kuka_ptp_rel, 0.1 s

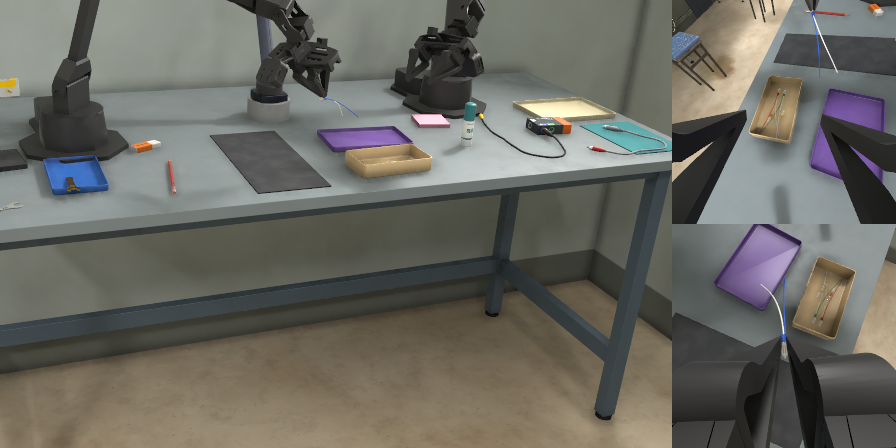R joints 48 17 86 27 61 106, 333 -45 935, -9 49 -87, 93 35 10, 4. L joints 30 -11 127 56 39 86, 339 188 948, 22 -72 -66, -98 -13 -17, 66. Camera 1806 -864 1416, -78 46 -41, 48 87 6

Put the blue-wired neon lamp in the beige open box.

R: PTP_REL {A1 0.30, A2 2.24, A3 -2.69, A4 -0.36, A5 -1.36, A6 4.11}
R: GRIP(0.0)
